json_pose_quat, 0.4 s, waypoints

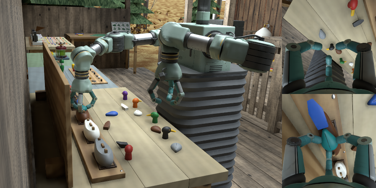R 613 3 62, 2 -3 -100, -68 74 -4, 37, tips 0 -28 133, 24 13 132, -21 12 131. L 370 351 186, 0 0 -100, 98 -18 0, 39, tips 0 28 132, 23 -14 132, -24 -14 133. Base. Camera 829 1241 507, -36 -89 -28, -93 36 4
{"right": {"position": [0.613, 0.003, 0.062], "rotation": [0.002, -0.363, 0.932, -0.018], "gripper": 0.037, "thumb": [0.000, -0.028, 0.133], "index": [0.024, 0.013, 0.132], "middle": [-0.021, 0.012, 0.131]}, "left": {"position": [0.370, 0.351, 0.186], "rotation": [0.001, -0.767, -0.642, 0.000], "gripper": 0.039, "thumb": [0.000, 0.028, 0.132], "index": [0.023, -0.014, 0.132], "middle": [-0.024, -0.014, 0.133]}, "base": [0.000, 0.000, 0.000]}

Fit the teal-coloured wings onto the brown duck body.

{"right": {"position": [0.613, 0.002, 0.062], "gripper": 0.040, "thumb": [0.000, -0.030, 0.133], "index": [0.026, 0.014, 0.132], "middle": [-0.023, 0.013, 0.131]}, "left": {"position": [0.371, 0.351, 0.186], "rotation": [0.000, -0.766, -0.643, 0.000], "thumb": [0.000, 0.028, 0.133], "index": [0.024, -0.014, 0.132]}}
